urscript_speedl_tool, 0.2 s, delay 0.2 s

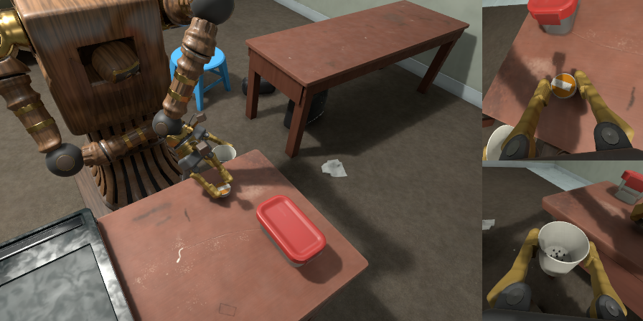R -26 681 670, 87 35 -35, -38 1 -93, 73. L -23 624 505, 66 64 -39, -51 0 -86, 42. Camera 660, 3 72 69, 100 -5 0

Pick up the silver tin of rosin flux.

speedl(in_tool([0.000, 0.000, 0.000, 0.00, 0.00, 0.00]), a=5) # right
rq_move(93) # right
speedl(in_tool([0.001, -0.001, -0.003, 0.00, 0.00, 0.00]), a=5) # left
rq_move(164) # left
